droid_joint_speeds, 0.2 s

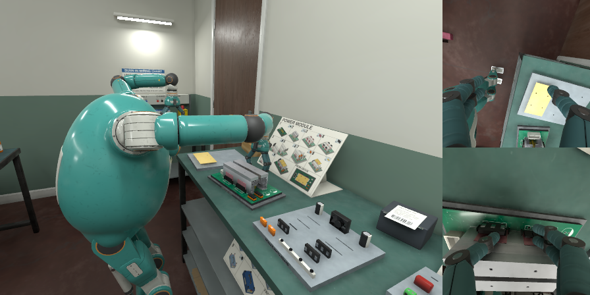R joints 98 32 -77 63 -84 96 -59, 534 -82 69, -18 -9 -98, 35 -94 2, 55, tips 0 -37 145, 12 35 147, -12 35 147. L joints 109 123 -81 132 -66 94 42, 266 403 220, -1 0 -100, 99 15 -1, 105, tips 0 62 145, 12 -61 147, -12 -61 147. Torso joints 465. Base. Camera -19 -864 482, 41 86 -31, 91 -42 2

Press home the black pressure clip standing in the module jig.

[-0.04, -0.03, -0.02, -0.03, -0.03, -0.05, -0.01, 0.57, 0.000, 0.000, 0.000, 0.000, 0.000, 0.000, 0.000, 0.000, 0.000, 0.00, -0.01, 0.00, -0.01, 0.00, 0.00, 0.00, 0.16, 0.000, 0.000, 0.000, 0.000, 0.000, 0.000, 0.000, 0.000, 0.000, -0.001, 0.000, 0.000, 0.00]
